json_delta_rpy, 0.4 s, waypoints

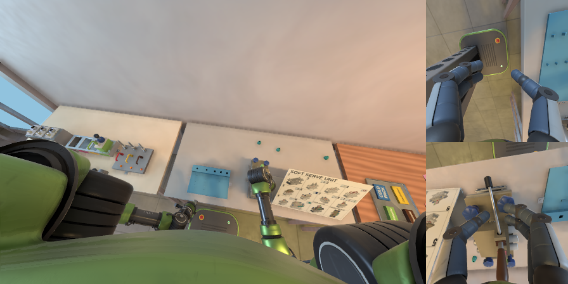R 324 -230 157, -1 0 -100, 3 100 0, 24, tips 0 -21 145, 12 20 146, -12 20 146. L 148 148 78, 0 0 -100, 97 -26 0, 48, tips 0 34 146, 12 -32 147, -12 -32 146. Base. Camera 99 12 1022, 50 8 -86, 16 -99 0

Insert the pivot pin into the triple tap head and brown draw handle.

{"right": {"position": {"x": -46.1, "y": -6.0, "z": 5.1}, "rotation": {"roll": 0.3, "pitch": -14.7, "yaw": 4.1}, "grip": 0.22, "thumb": {"thumb_x": 0.0, "thumb_y": -1.8, "thumb_z": 0.0}, "index": {"index_x": 0.0, "index_y": 2.1, "index_z": 0.0}, "middle": {"middle_x": 0.0, "middle_y": 2.1, "middle_z": 0.0}}, "left": {"position": {"x": -0.4, "y": 0.0, "z": 0.1}, "grip": 0.39, "thumb": {"thumb_x": 0.0, "thumb_y": 0.4, "thumb_z": -0.1}, "index": {"index_x": 0.0, "index_y": -0.6, "index_z": -0.1}, "middle": {"middle_x": 0.0, "middle_y": -0.1, "middle_z": -0.1}}, "base": {"forward": 0.0, "left": 0.1, "turn_left": 0.0}}
